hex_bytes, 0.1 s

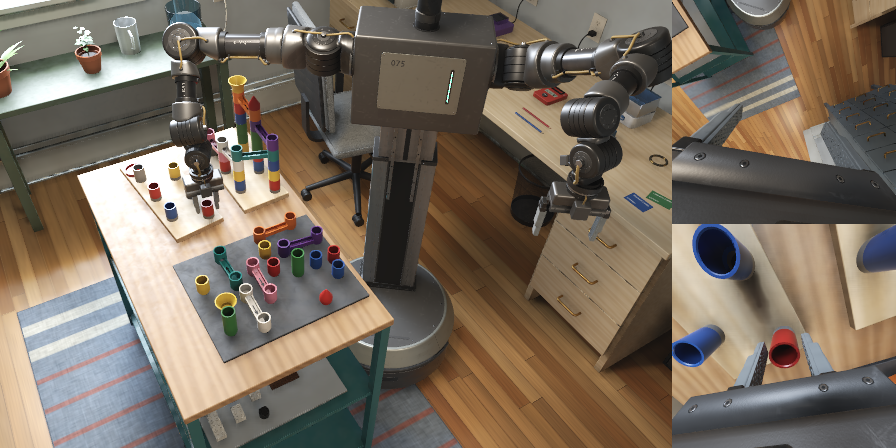R -352 1310 1362, 0 100 0, 93 0 37, 48. L 527 948 933, 0 100 -1, 99 0 -11, 110. Base. Camera 1368, 2 71 70, 100 -3 0

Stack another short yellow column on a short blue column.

7D97F475080080080090B800800800800800800000800800800
